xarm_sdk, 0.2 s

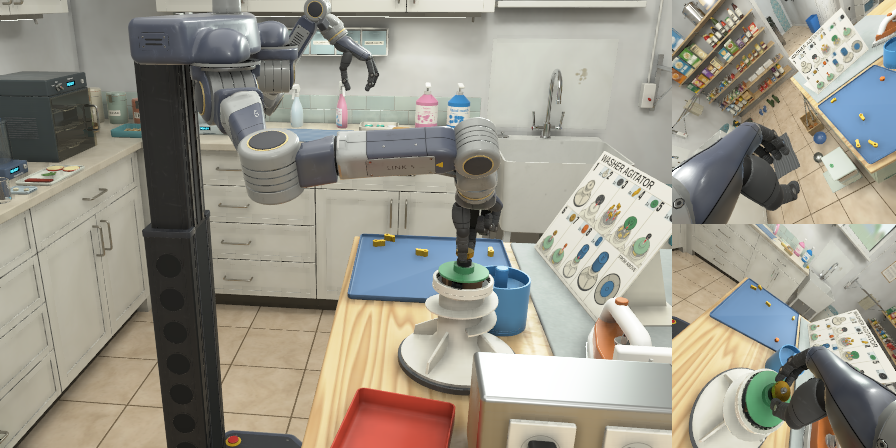R 524 -336 224, 0 -1 -100, 19 98 -1, 22, tips 16 28 124, 24 65 125, 6 67 125, -10 42 57, -22 41 51. L 281 421 406, 0 0 -100, -100 0 0, 40, tips 15 -19 124, 21 -74 125, 4 -75 125, -12 -75 122, -27 -77 109. Base. Camera 406 -1359 635, -10 94 -34, 99 10 0
right.set_servo_cartesian([523.5, -336.4, 223.7, -179.7, 0.3, 169.0])
right.set_gripper_position(198)
right.move_thumb(16.2, 28.3, 123.8)
right.move_index(24.3, 64.8, 125.3)
right.move_middle(6.4, 66.6, 124.8)
right.move_ring(-9.6, 41.8, 56.6)
right.move_little(-21.7, 41.3, 51.0)
left.set_servo_cartesian([280.6, 420.9, 406.1, -179.8, 0.1, -90.0])
left.set_gripper_position(353)
left.move_thumb(15.2, -19.5, 123.9)
left.move_index(21.0, -74.2, 125.1)
left.move_middle(4.1, -74.6, 125.2)
left.move_ring(-12.4, -74.9, 121.7)
left.move_little(-27.4, -77.3, 109.5)
base.move(0.0, 0.0, 0.0)

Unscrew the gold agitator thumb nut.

right.set_servo_cartesian([525.0, -336.3, 224.1, -180.1, -0.1, 190.2])
right.set_gripper_position(77)
right.move_thumb(16.2, 29.8, 123.3)
right.move_index(23.8, 63.8, 124.8)
right.move_middle(6.4, 66.1, 124.3)
right.move_ring(-10.6, 42.2, 56.2)
right.move_little(-21.1, 40.6, 51.4)
left.set_servo_cartesian([281.3, 420.8, 406.0, -179.9, 0.1, -90.0])
left.set_gripper_position(356)
left.move_thumb(15.3, -19.2, 124.0)
left.move_index(21.0, -73.4, 125.4)
left.move_middle(4.1, -75.2, 124.9)
left.move_ring(-12.4, -74.7, 121.7)
left.move_little(-27.2, -77.7, 109.4)
base.move(0.1, -0.1, 0.0)
